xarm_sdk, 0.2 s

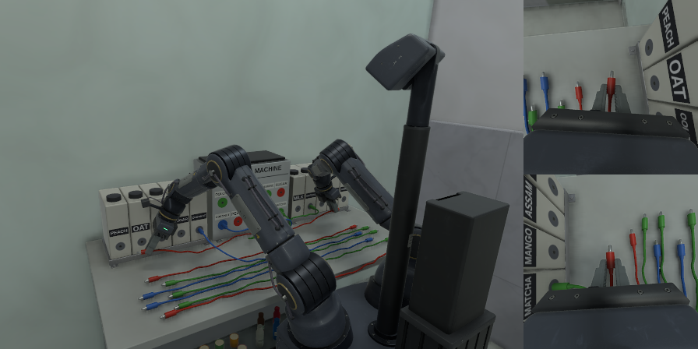R 548 -347 87, 2 -50 -87, -100 -3 0, 14. L 582 443 76, 11 49 -86, 98 -21 0, 14. Base. Camera -468 657 632, 82 -50 -27, -52 -86 3
right.set_servo_cartesian([548.3, -347.0, 87.1, -180.0, -30.0, -88.3])
right.set_gripper_position(111)
left.set_servo_cartesian([581.6, 443.1, 76.2, 179.7, -30.2, 77.8])
left.set_gripper_position(110)
base.move(0.0, 0.0, 0.0)

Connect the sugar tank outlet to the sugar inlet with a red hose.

right.set_servo_cartesian([550.4, -338.6, 103.6, -180.0, -30.1, -79.3])
right.set_gripper_position(5)
left.set_servo_cartesian([579.7, 438.9, 90.2, 179.7, -30.2, 69.7])
left.set_gripper_position(0)
